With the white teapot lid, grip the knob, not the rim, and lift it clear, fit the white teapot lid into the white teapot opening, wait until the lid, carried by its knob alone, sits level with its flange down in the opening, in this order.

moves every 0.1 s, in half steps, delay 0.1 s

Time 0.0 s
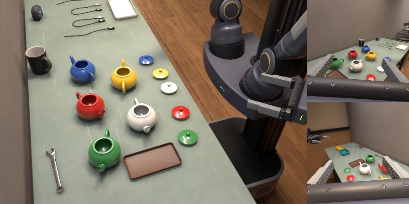C544 R520619522477507403403498523110e607593591 L562632392413507549549505587110e617586429

hold
L492506516498500496500
L478518540493502489500
R501500503 L462532566488504481500
L454540584486504477500
L448546593485504475500
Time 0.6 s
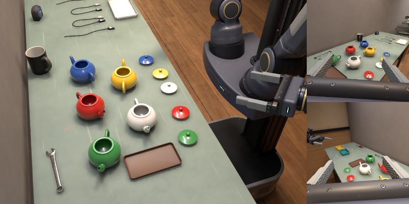C544 R520619522477507403403498523110e607593591 L556637401415518550551505586110e616584435

L450546594483504474492
L451546592483504474500
L450544594483502474489e504490575
L448546593483502474500e505494569
L448546593483504474490e509498559
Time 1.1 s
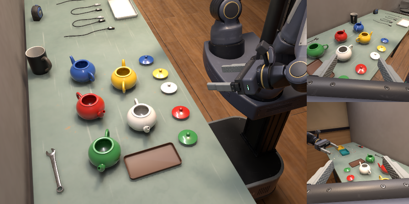C544 R520619522477507403403498523110e608593591 L543649425423543548555505583091e617580453

L452544590483504474500e511502547
L452544590483504474489e511502535
L449544591483504474500e507500519
L451544589483504474489e499500502
L455542582485502475500e492498479
